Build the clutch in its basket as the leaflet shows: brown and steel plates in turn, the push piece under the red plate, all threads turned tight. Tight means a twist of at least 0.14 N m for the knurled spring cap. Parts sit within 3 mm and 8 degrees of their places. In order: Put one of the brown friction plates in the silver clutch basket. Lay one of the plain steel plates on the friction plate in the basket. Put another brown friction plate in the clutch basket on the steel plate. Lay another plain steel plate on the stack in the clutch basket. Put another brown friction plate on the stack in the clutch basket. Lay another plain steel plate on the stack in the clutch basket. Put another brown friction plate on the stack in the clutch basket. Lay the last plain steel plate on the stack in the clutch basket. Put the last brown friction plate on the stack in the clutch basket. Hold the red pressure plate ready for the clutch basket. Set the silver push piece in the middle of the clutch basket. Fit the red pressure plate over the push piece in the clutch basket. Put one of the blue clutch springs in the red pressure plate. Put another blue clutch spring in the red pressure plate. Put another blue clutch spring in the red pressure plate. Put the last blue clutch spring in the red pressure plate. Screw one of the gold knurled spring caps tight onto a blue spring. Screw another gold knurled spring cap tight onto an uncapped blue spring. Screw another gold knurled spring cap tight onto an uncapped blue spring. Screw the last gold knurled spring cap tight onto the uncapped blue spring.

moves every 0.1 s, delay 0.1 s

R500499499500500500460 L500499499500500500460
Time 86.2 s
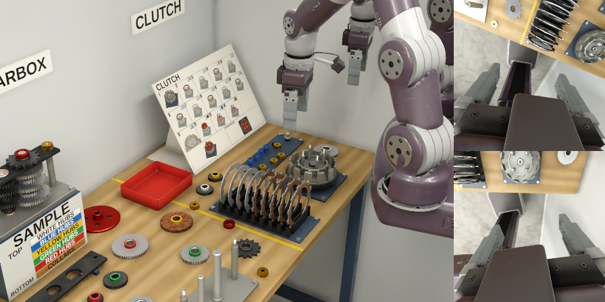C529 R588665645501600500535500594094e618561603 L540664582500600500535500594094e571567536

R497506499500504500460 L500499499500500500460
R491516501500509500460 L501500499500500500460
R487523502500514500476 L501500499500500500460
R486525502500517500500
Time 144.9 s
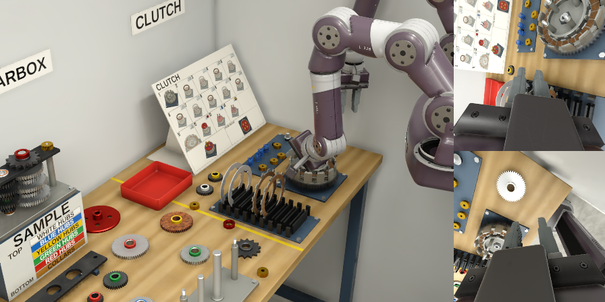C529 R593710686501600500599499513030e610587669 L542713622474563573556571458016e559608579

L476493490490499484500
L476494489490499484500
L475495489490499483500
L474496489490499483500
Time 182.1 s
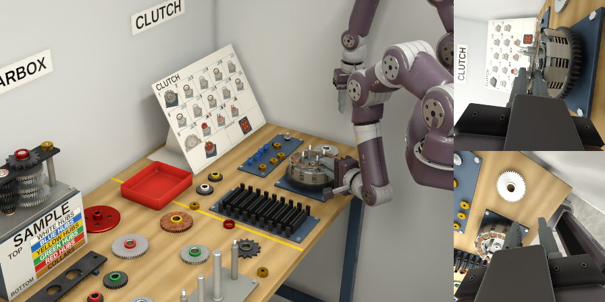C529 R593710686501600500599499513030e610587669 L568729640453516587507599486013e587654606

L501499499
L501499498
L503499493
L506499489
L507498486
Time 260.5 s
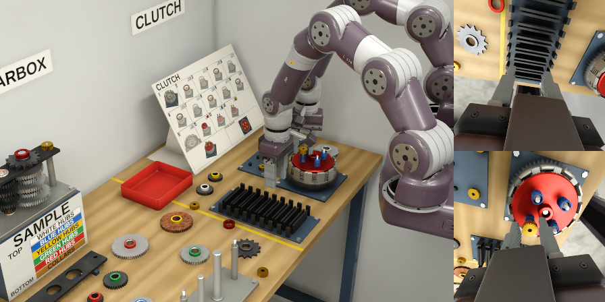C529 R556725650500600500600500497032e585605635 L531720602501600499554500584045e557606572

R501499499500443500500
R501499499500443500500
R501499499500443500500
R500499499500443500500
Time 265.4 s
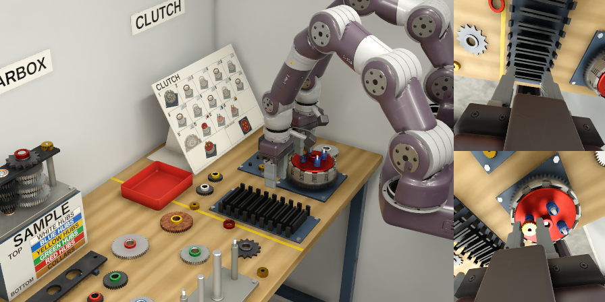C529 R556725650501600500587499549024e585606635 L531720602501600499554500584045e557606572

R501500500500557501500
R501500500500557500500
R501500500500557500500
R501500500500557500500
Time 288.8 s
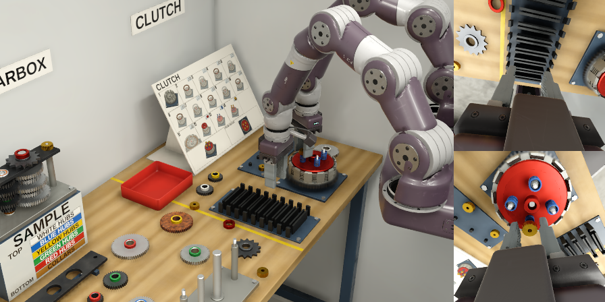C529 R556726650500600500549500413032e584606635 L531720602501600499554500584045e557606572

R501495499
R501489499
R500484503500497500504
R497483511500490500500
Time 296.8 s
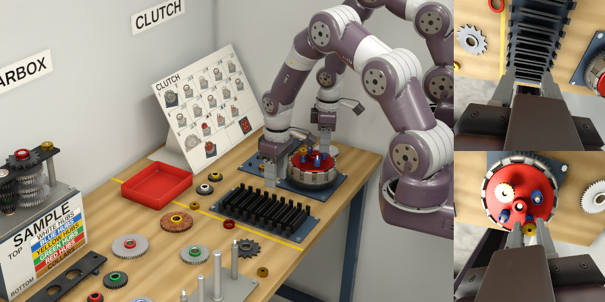C529 R572724653501600500513500599024e592602638 L531720602501600499554500584045e557606572

hold
R501499499500516500500
R501500499500539500500
R501500499499553500500
R501500499500557500500
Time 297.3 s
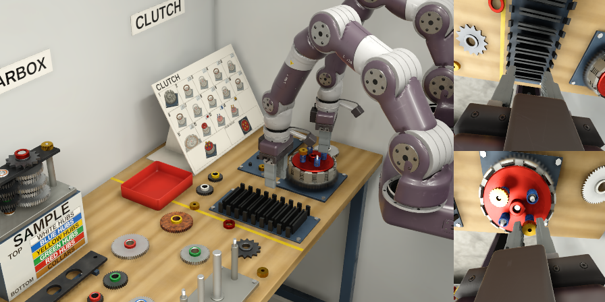C529 R572724653501600500538499593024e592602638 L531720602501600499554500584045e557606572

R501500499500558500500
R501500499500558501500
R501500499500558500500
R501500499500557500500
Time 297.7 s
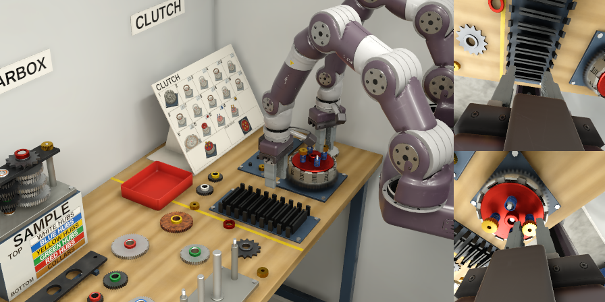C529 R572724653501600500594499534024e593602638 L531720602501600499554500584045e557606572

R501500499500547500500
R501500499500532500500
R501500499500522500500
R501500499500519500500
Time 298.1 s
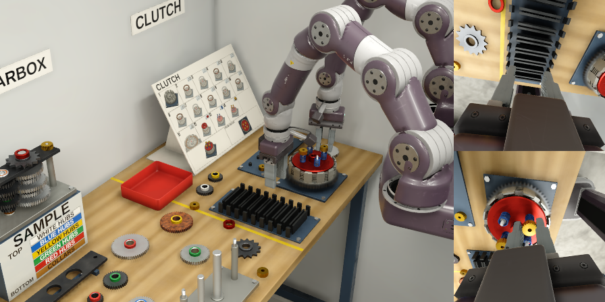C529 R572724653501600499595499469024e592602639 L531720602501600499554500584045e557606572

R501500499500519500500
R501500499501520500500
R501500499501530500500
R501500499500545500500
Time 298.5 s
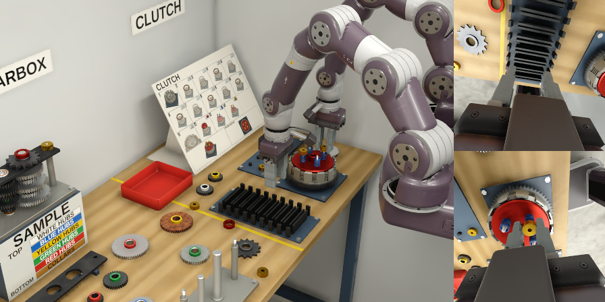C529 R572724653501600500583499444024e592602638 L531720602501600499554500584045e557606572

R501500499500554500500
R501500499500557500500
R501500499500558500500
R501500499500558500500
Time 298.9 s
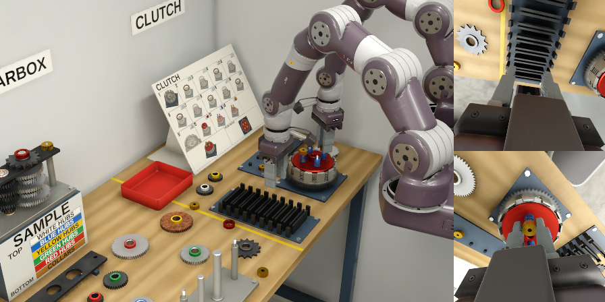C529 R572724653501600499525499403024e592602639 L531720602501600499554500584045e557606572

R501500499501541500500
R501500499501518500500
R501500499500505500500
hold
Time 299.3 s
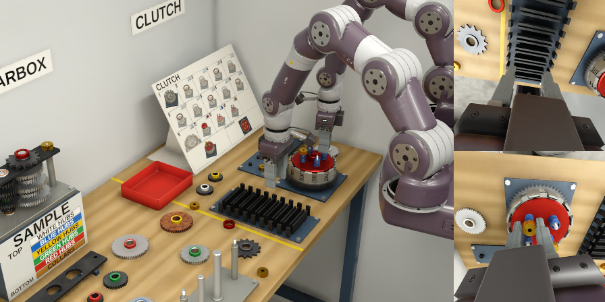C529 R572724653501600500468500405024e592602638 L531720602501600499554500584045e557606572

hold
R501500499500499500510
R501500499500499500508
hold
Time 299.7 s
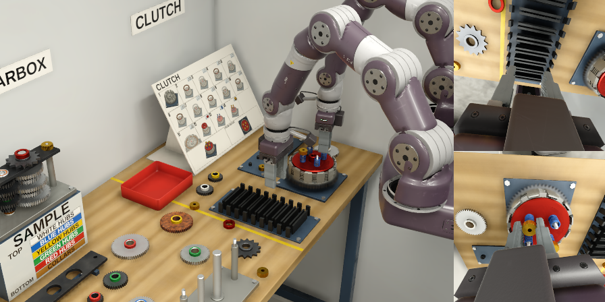C529 R572724653501600500467500406024e592602639 L531720602501600499554500584045e557606572

hold
R500499499500499500500
R500499499500483500500
R500499499500461500500
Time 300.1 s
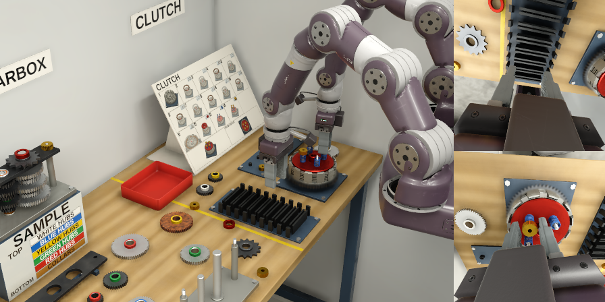C529 R572725653501600500470500405032e592602639 L531720602501600499554500584045e557606572

R501499499500447500500
R501499499500443500500
R501499499500443501500
R500499499500443501500
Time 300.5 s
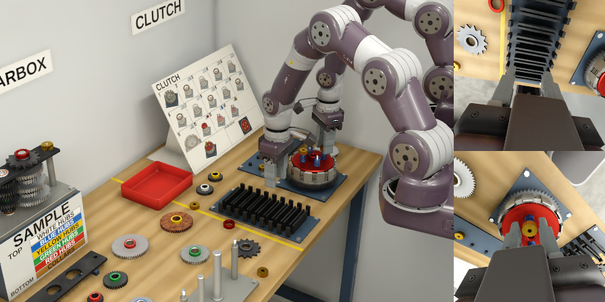C529 R572725653501600500543499410032e592602639 L531720602501600499554500584045e557606572

R500499499500444500500
R501499499500443500500
R501499499500443500500
R501499499500443500500
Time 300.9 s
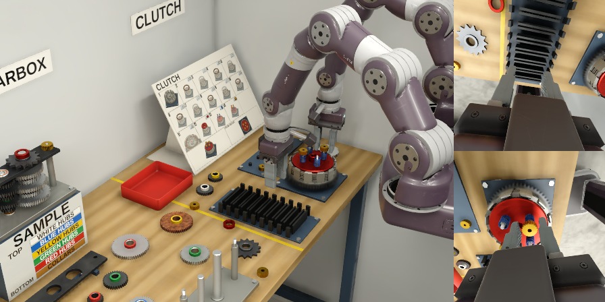C529 R572725653501600500595499470032e592602639 L531720602501600499554500584045e557606572

R500499499500442500500
R501499499500443500500
R501499499500443500500
R501499499500443500500
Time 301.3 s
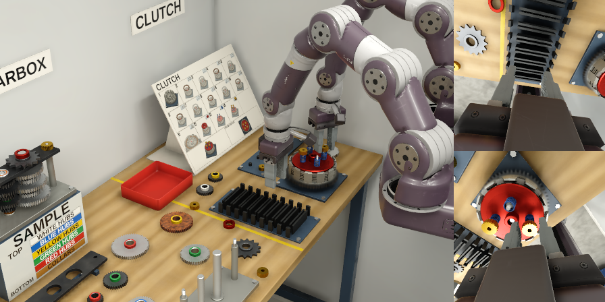C529 R572725653501600500587500550032e592602639 L531720602501600499554500584045e557606572

R500499499500443500500
R500499499500443500500
R501499499500443500500
R501499499500443500500
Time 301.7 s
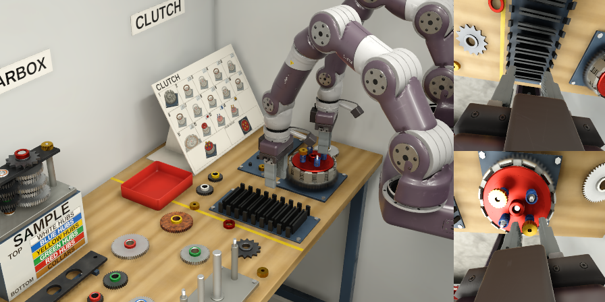C529 R572725653501600499521500598032e592602639 L531720602501600499554500584045e557606572

R501499499500443500500
R500499499500443500500
R500499499500443500500
R501499499500443501500
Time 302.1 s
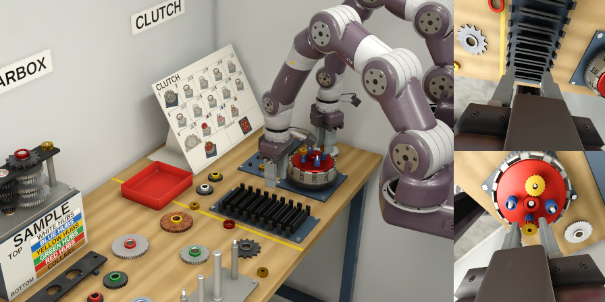C529 R572725653501600499443501582032e592602639 L531720602501600499554500584045e557606572

R501499499500443501500
R501499499501443500500
R501499499501443500500
R501499499500443500500
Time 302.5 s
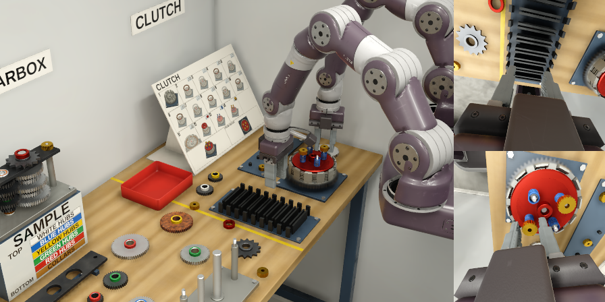C529 R572725653501600500401501513032e592602638 L531720602501600499554500584045e557606572

R501499499500443500500
R500499499500444500500
R500499499500460500500
R501499499500482500500
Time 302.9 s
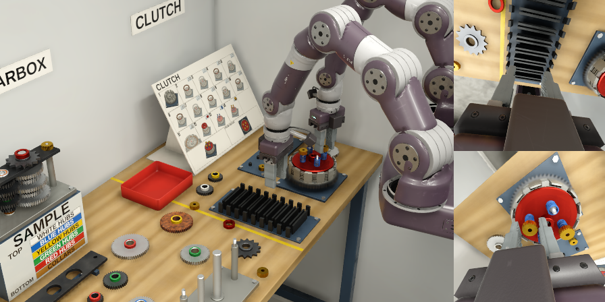C529 R572725653501600500422501438032e592602638 L531720602501600499554500584045e557606572

R501499499
R500499499500500500468
hold
hold
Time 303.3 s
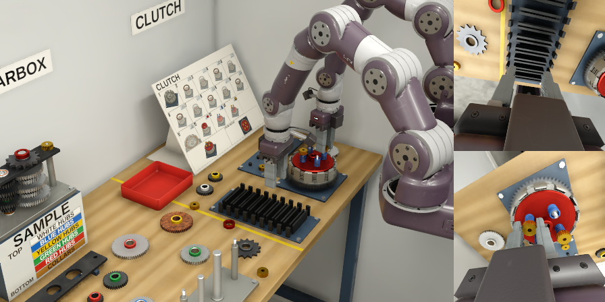C529 R572725653501600500427501431024e592602639 L531720602501600499554500584045e557606572

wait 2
R501499499500516501500
R501499499500539501500
R501499499500553500500
R501500499500556500500
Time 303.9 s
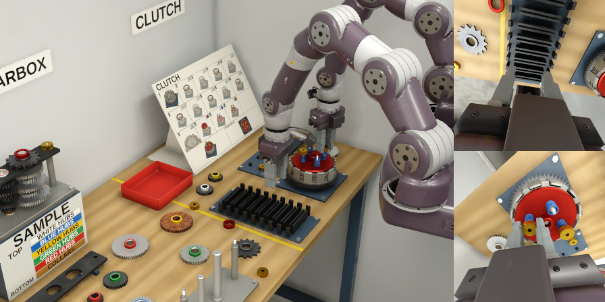C529 R572725653501600500412501453024e592602639 L531720602501600499554500584045e557606572

R501500499500557500500
R501500499500557500500
R501500499500557500500
R501500499500557500500
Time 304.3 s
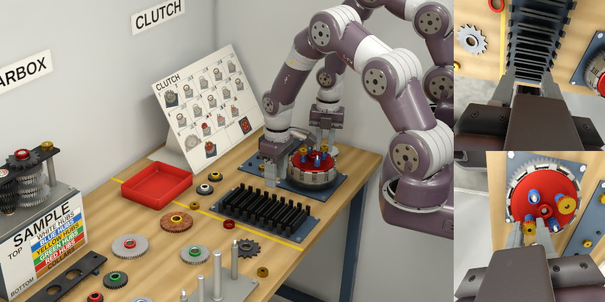C529 R572725653501600500405501532024e592602639 L531720602501600499554500584045e557606572

R501500499500557500500
R501500499500557500500
R501500499500557500500
R501500499500557500500
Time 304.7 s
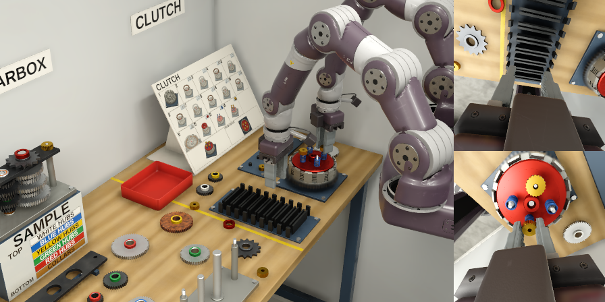C529 R572725653501600500460501591024e592602639 L531720602501600499554500584045e557606572

R501500499500557500500
R501500499500557500500
R501500499500557500500
R501500499500557500500
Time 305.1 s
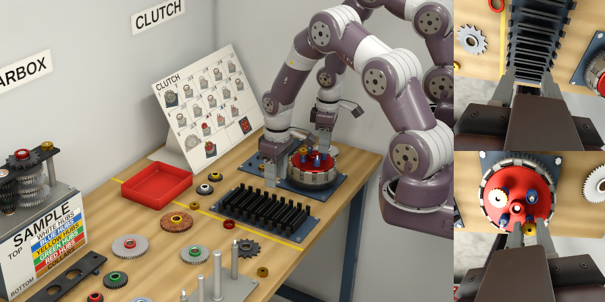C529 R572725653501600500540500592024e592602639 L531720602501600499554500584045e557606572

R501500499500557500500
R501500499500557500500
R501500499500557500500
R501500499500557500500
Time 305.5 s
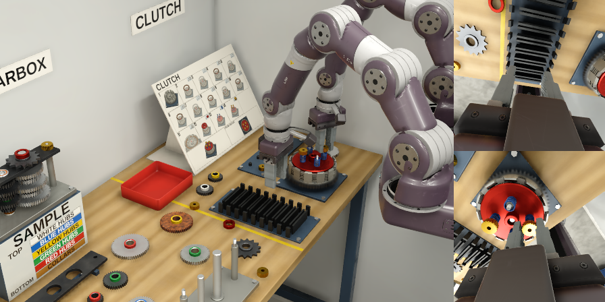C529 R572725653500600500594500533024e592602639 L531720602501600499554500584045e557606572

R501500499500557500500
R501500499500557500500
R501500499500557500500
R501500499500557500500
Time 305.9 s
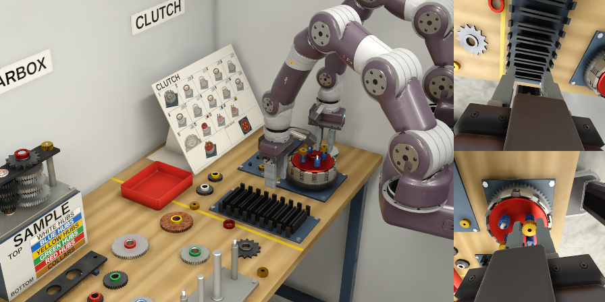C529 R572725653500600500588500453024e592602639 L531720602501600499554500584045e557606572

R501500499500557500500
R501500499500558500500
R501500499500557500500
R501500499500557500500
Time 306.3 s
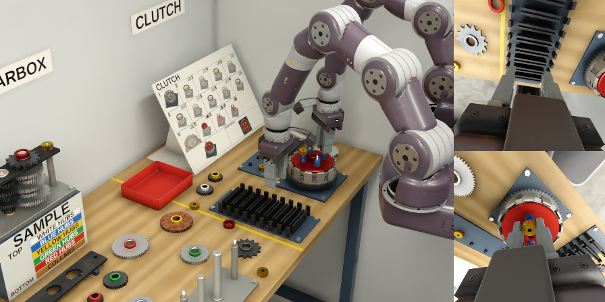C529 R572725653501600500525500403024e592602639 L531720602501600499554500584045e557606572

R501500499500541500500
R501500499500519500500
hold
hold
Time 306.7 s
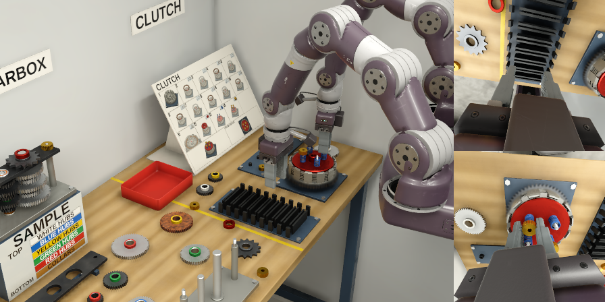C529 R572725653501600500468500405024e592602639 L531720602501600499554500584045e557606572

R501500499500499500510
R501500499500499500508
hold
R500499499500483500500
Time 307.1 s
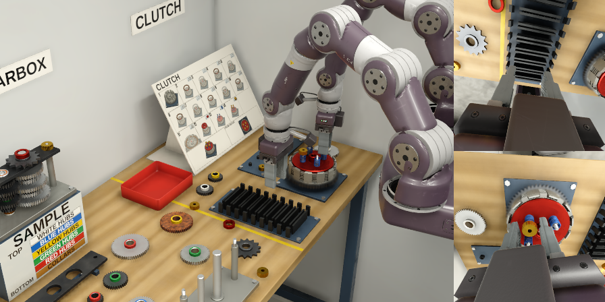C529 R572725653501600500468500405032e592602639 L531720602501600499554500584045e557606572

R500499499500461500500
R500499499500447500500
R501499499500444500500
R501499499500443500500
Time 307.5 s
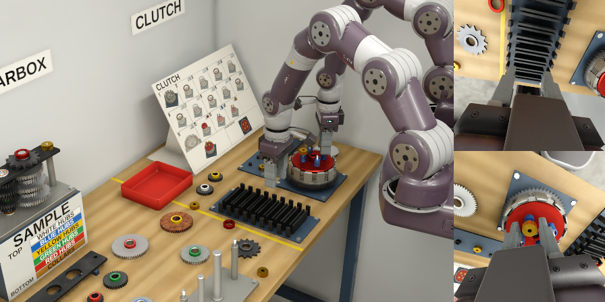C529 R572725653501600500514500401032e592603639 L531720602501600499554500584045e557606572

R501499499500443500500
R501499499500443500500
R501499499500443500500
R500499499500443500500
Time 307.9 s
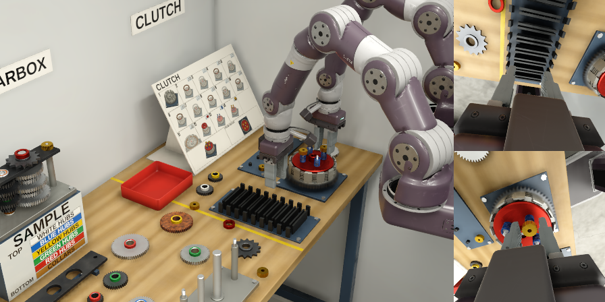C529 R572725653501600500582499443032e592602639 L531720602501600499554500584045e557606572

R500499499500443500500
R501499499500443500500
R501499499500443500500
R501499499500443500500
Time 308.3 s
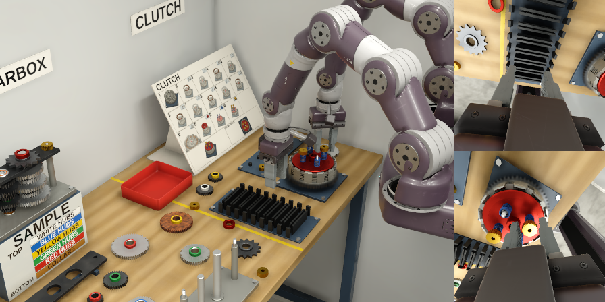C529 R572725653501600500598499522032e592602639 L531720602501600499554500584045e557606572

R501499499500443500500
R500499499500443500500
R500499499500443500500
R501499499500443500500
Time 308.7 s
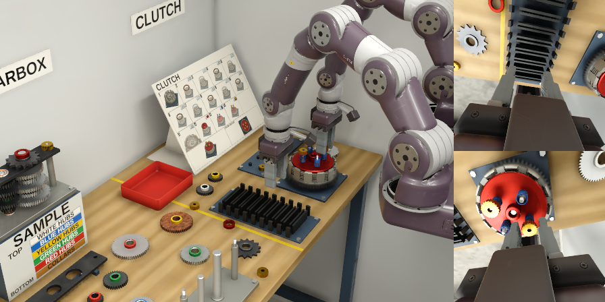C529 R572725653500600500550500587032e592602639 L531720602501600499554500584045e557606572

R501499499500443500500
R501499499500443500500
R501499499500443500500
R501499499501443500500
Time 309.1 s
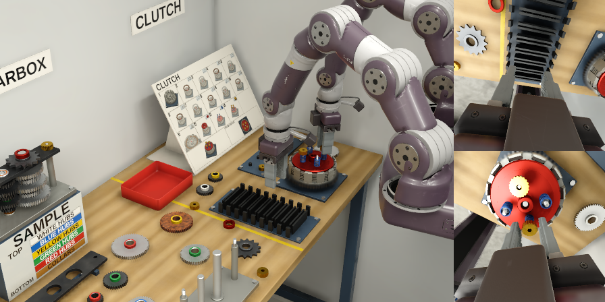C529 R572725653501600499470501596032e592602639 L531720602501600499554500584045e557606572

R500499499501443500500
R500500499500443500500
R501500499500443500500
R501499499500443500500
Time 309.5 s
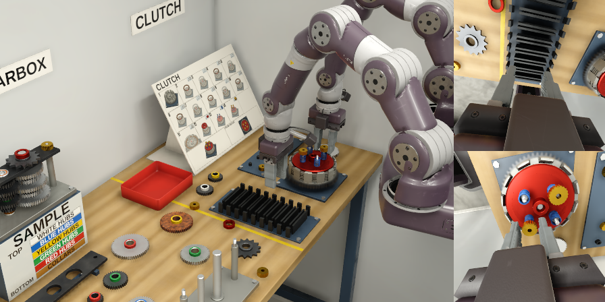C529 R572725653501600500410501543032e592602639 L531720602501600499554500584045e557606572

R501498499500443500500
R500499499500443500500
R500499499500444500500
R500499499500459500500
